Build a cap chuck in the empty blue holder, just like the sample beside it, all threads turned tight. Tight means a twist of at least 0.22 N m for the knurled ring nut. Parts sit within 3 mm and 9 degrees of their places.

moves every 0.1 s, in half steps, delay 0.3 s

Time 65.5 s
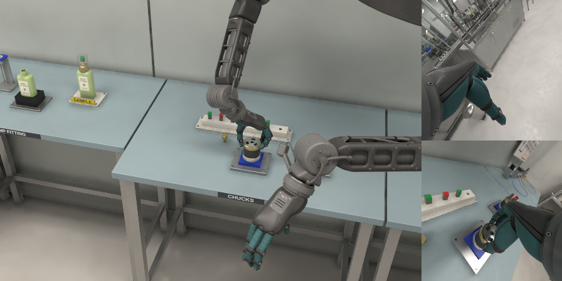C538 R537774595500600500600500505050t515513624i521578626m504578625r488571621e538661642 L531723442500600500575500566096t515512623i521394624m504394625r487393622e640676471

R501500497498608501500
R501500497498608501500e561484547
R500500496498608501500
R499502498501606502500
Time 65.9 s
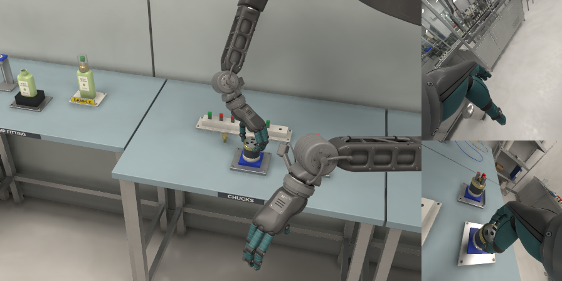C538 R537774594500600500572500431050t515513624i521578626m504578625r488571621e545657653 L531723442500600500575500566096t515512623i521394624m504394625r487393622e640676471

R499502496501604502500
R498500494498600501500
R497500497498600501500e505494507
R497500497501604502500
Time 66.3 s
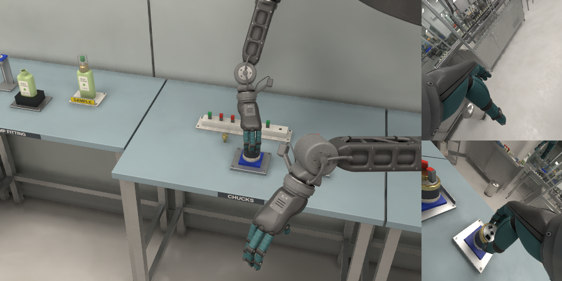C538 R537774594500600500500500400050t515513624i521578626m504578625r488571621e558653662 L531723442500600500575500566096t515512623i521394624m504394625r487393622e640676471

R497500499501608502500
R499502498501608502500
R497502499501606502500e590548471
R498500501501600502500
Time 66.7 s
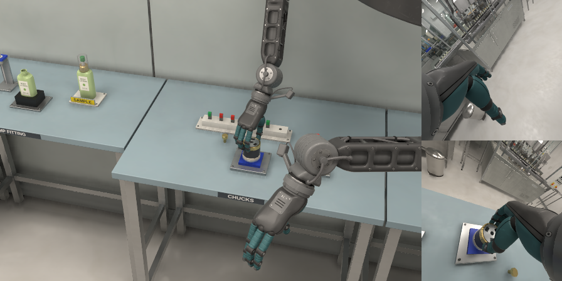C538 R536774594500600500430500428050t515513624i521578626m504578625r488571621e561652664 L531723442500600500575500566096t515512623i521394624m504394625r487393622e640676471

R498500501500590500500
R498502501502580499500
R499500503503570501500e554540447
R501500502501564502500
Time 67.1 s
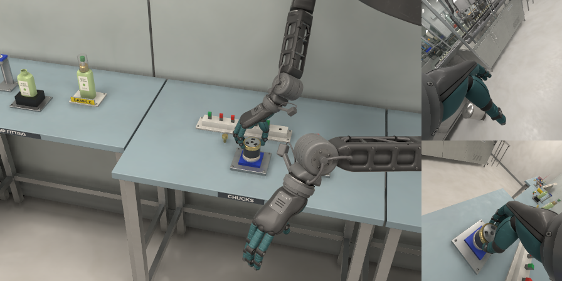C538 R536774594500600499400500497050t515513624i521578626m504578625r488571621e580661659 L531723442500600500575500566096t515512623i521394624m504394625r487393622e640676471

R501502502500554500500
R501502502500546500500
R501500502502538499500t506529494m500488497
R501502502502532499500t508530494r500496499
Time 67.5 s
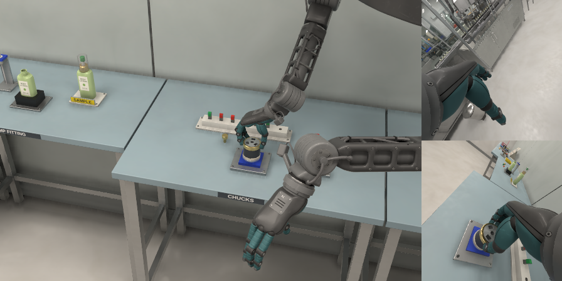C538 R536774594500600499412500547050t513513624i522578626m504579626r488571622e592670648 L531723442500600500575500566096t515512623i521394624m504394625r487393622e640676471

R501502502500520500500e504510483
R501500504500510500500
Rt510530494
hold
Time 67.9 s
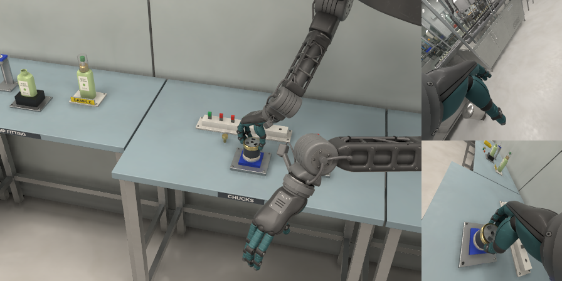C538 R535774594500600500426500568050t511513624i522577626m504579626r488571621e598674639 L531723442500600500575500566096t515512623i521394624m504394625r487393622e640676471

hold
R501502502500520500500t511530493i497482496r500499500e499508486
R501502502500544500500e489518472
R500500500500548500500e483518472
R503500501500536500500e479512485
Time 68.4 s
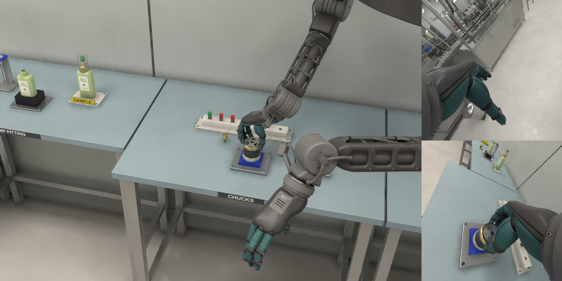C538 R535774594500600500427500569050t512513624i523577626m504579625r488570621e597675639 L531723442500600500575500566096t515512623i521394624m504394625r487393622e640676471

R503500501500522500500
Rt512530493r500497500
hold
hold
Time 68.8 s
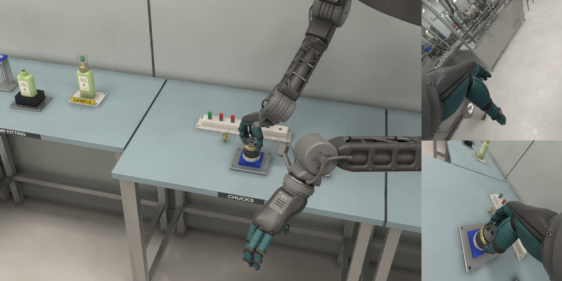C538 R535774594499600499448500586050t512513624i523577625m504579625r488571621e594677635 L530723442500600500575500566096t515512623i521394624m504394625r487393622e640676471

Rt509520497i498489498m500492498r500499500
Rt502505500i499497500m500498500r500500499
Rt500499500i500502500m500501500r500502500
R503498501t500497500i500504500m500504500r500504500
Rt501494500i500507500m500507500r500509500
Rt502489500i498513500m500512500r500518500
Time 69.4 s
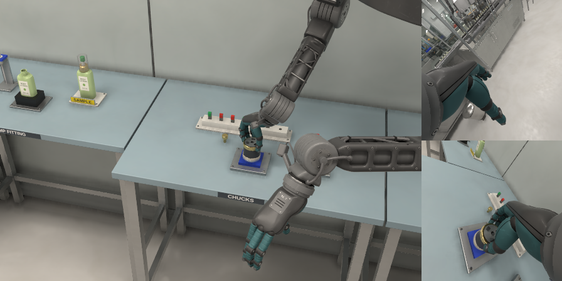C538 R535774594499600500451500587051t512512624i523577626m504579625r487571622e594678635 L530723442500600500575500566096t515512623i521394624m504394625r487393622e640676471

Rt503492500m500508500
Rt502497500i498506499
Ri499500499
Rt501501500r500501500
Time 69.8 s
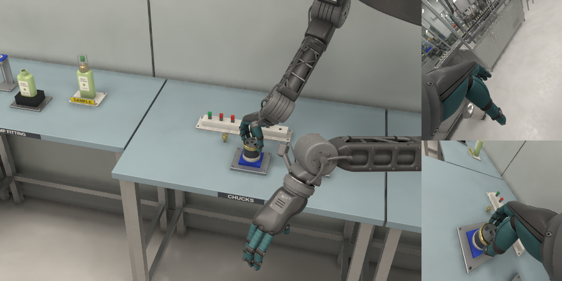C538 R536774594500600500452500588065t512506624i523585626m504586626r487580622e594678635 L531723442500600500575500566096t515512623i521394624m504394625r487393622e640676471

R500496500t501501500i500499500
R500490500
R500484500
R500474500e499494513
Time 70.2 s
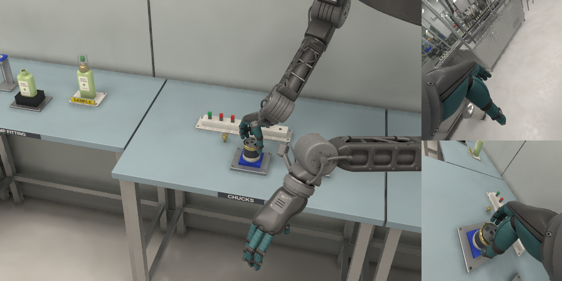C538 R535774594499600499452500588073t515503624i521590625m504591626r487590622e594678634 L531723442500600500575500566096t515512623i521394624m504394625r487393622e640676471

R500468500
R498470501
R500478500
R500488500
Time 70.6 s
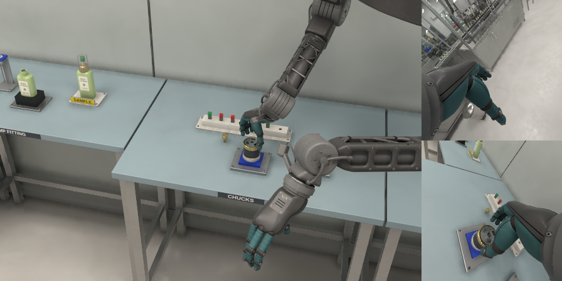C538 R535769594499600500452500588073t515503624i521590625m504591626r487590622e595677636 L531723442500600500575500566096t515512623i521394624m504394625r487393622e640676471

hold
hold
hold
Rt500499500i499502500m500498499
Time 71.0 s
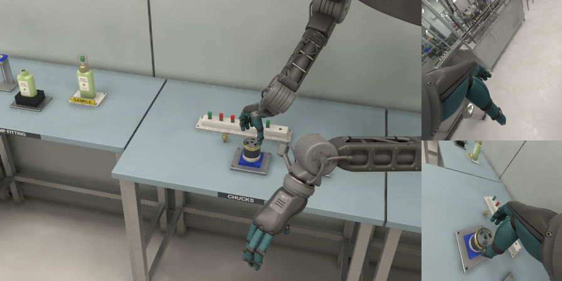C538 R535765594500600499452500588073t515503624i521590625m504591626r487590622e595676638 L531723442500600500575500566096t515512623i521394624m504394625r487393622e640676471

Rt500496501i498506501m500483494r500490498
Rt500490500i496511500m501465479r501470488
Rt500487499i495512499m502458458r502454465
Rt500489498i496509498m502471457r503461453
Rt500494499r502481459
hold
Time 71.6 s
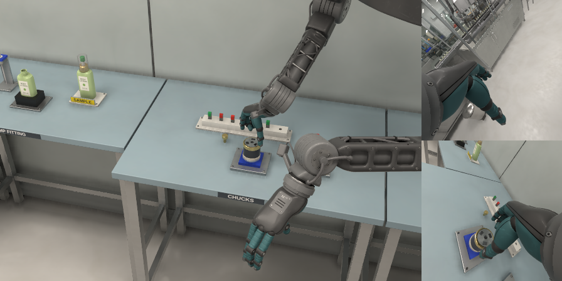C538 R535766594500600499452500588070t515496625i518599626m504563612r488569615e595676638 L531723442500600500575500566096t515512623i521394624m504394625r487393622e640676471

Rm500500497
Rt500502501i500498501r500500497
R496492506500496500500t500512502i500488502
R491482514500488500500t500511501
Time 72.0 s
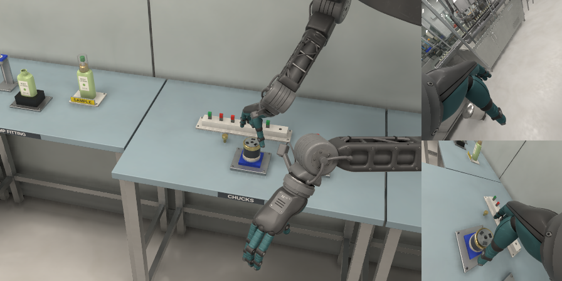C538 R535766594500600499452500588072t515488623i515606624m506543575r490540568e595676638 L531723442500600500575500566096t515512623i521394624m504394625r487393622e640676471

R475486535500472500500t501513501i500486501
R459500555500456500500i500489500
R451516567502442499500t500504499i500490500e443448580
R452528568500432500500t500503498i500490499e432440578
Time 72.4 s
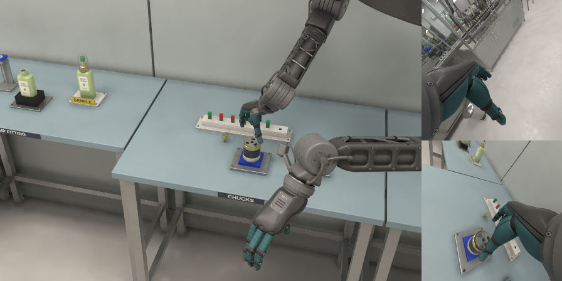C538 R534763596500600499447500585057t515497624i515594626m506544575r490540566e595674641 L531723442500600500575500566096t515512623i521394624m504394625r487393622e640676471

R453538568500428500500t500508499i500489500e431440566
R456546564500430500500t500510500i500488500e435450547
R460548552500438500500t500511500i500495500
R467548543497450499500t500511500i500495500
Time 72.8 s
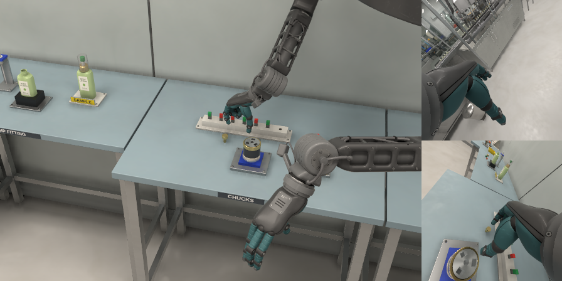C538 R524768610500600500415500553043t516505625i515581625m506544575r490540566e584664656 L531723442500600500575500566096t515512623i521394624m504394625r487393622e640676471

R479544528497466499500t500510500
R489534515500480500500t500501499i500494499m500500499
R497520503t500499500i500498500
R500508500500498500500t500504499i500495499
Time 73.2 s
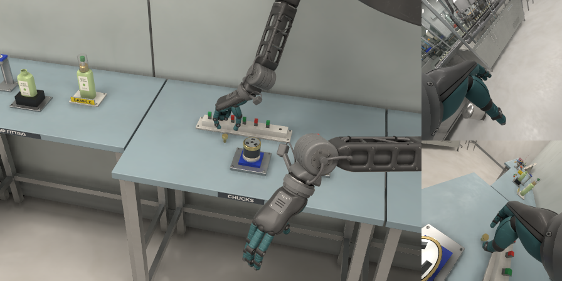C538 R516778621500600500401500513025t515518625i515572626m506544575r490540566e573657662 L531723442500600500575500566096t515512623i521394624m504394625r487393622e640676471

Rt501515497i501487497m500500498r500501498
Rt500501500i499500500m500500501r500501500
R500500500t499499501i499505501m500500501
R500510500r500500501
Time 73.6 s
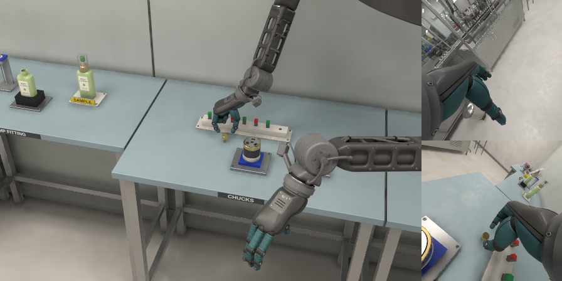C538 R515782622500600500400500507019t515522624i516568625m506543574r490540566e572659661 L531723442500600500575500566096t515512623i521394624m504394625r487393622e640676471

R500522500
R502526499
R502522499
R500514500
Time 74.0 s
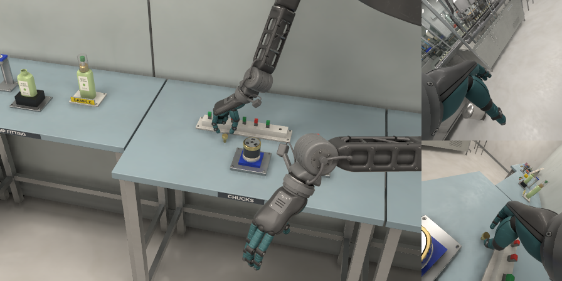C538 R515783622500600500400500507018t515523624i515569625m506543574r490541566e572659660 L531723442500600500575500566096t515512623i521394624m504394625r487393622e640676471

hold
hold
hold
hold
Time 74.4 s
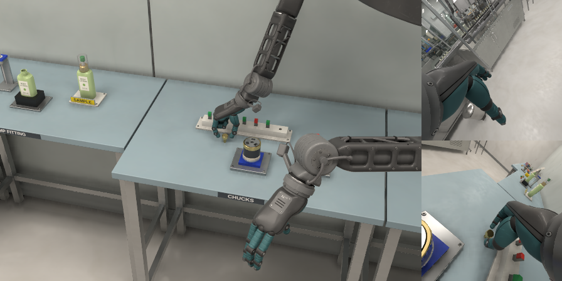C538 R515788622500600500400500507018t515523624i515570625m506543574r490541566e573663657 L531723442500600500575500566096t515512623i521394624m504394625r487393622e640676471

Rt500503500i500498500
Rt500506500i500495500
hold
Rt500505500i500495500
Rt500504500i500495500
Rt500504500i500495500
Rt500501499i500498499
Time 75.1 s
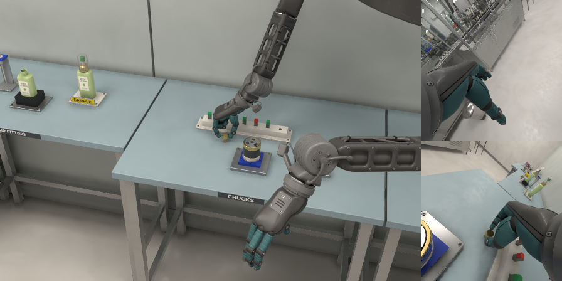C538 R515787622500600500400500507012t515528624i515566625m506543574r490541566e573663657 L531723442500600500575500566096t515512623i521394624m504394625r487393622e640676471

Rt501507498i501493498m500500499r500500499
Rt501512496i502488496m500500497r500500497
Rt501515496i502486496
Ri502487496m500500497r500500497
